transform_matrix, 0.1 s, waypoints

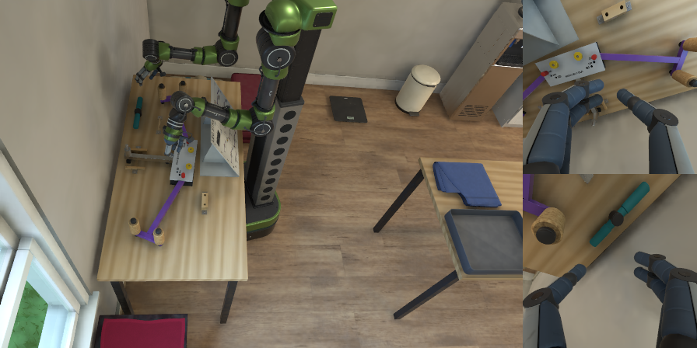R 472 -318 999, 38 -9 -92, 77 58 26, 65, tips 0 -41 146, 12 40 147, -12 40 146. L 444 229 1099, 0 -1 -100, 67 74 0, 18, tips 0 18 145, 12 -17 146, -12 -17 147. Base. Camera 625 1260 2446, -30 -51 -81, -94 32 15
right matrix: -0.513 0.769 0.382 0.472 0.809 0.582 -0.086 -0.318 -0.289 0.265 -0.920 0.999; gripper: 0.065; thumb: 0.000 -0.041 0.146; index: 0.012 0.040 0.147; middle: -0.012 0.040 0.146
left matrix: -0.744 0.668 0.002 0.444 0.668 0.744 -0.008 0.229 -0.007 -0.005 -1.000 1.099; gripper: 0.018; thumb: 0.000 0.018 0.145; index: 0.012 -0.017 0.146; middle: -0.012 -0.017 0.147
base: 0.000 0.000 0.000

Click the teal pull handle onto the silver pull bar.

right matrix: -0.854 0.512 0.095 0.453 0.504 0.858 -0.095 -0.302 -0.130 -0.034 -0.991 0.985; thumb: 0.000 -0.042 0.146; index: 0.012 0.040 0.146
left matrix: -0.735 0.678 0.000 0.445 0.678 0.735 -0.002 0.229 -0.001 -0.001 -1.000 1.098; middle: -0.012 -0.017 0.146
